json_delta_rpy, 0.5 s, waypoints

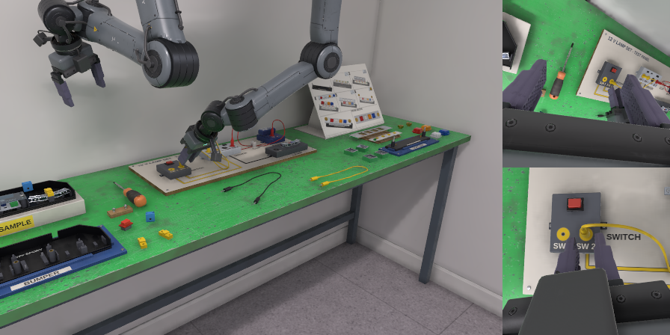R 223 97 870, 58 27 -77, 42 -91 0, 22. L 216 367 1098, 36 -19 -91, 45 -82 35, 94. Base. Camera -950 412 1320, 84 -39 -37, -41 -91 2

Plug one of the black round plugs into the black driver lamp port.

{"right": {"position": {"x": -49.2, "y": -34.0, "z": 72.8}, "rotation": {"roll": 22.3, "pitch": 16.2, "yaw": -9.5}}, "left": {"position": {"x": -0.4, "y": -0.2, "z": -0.2}}}
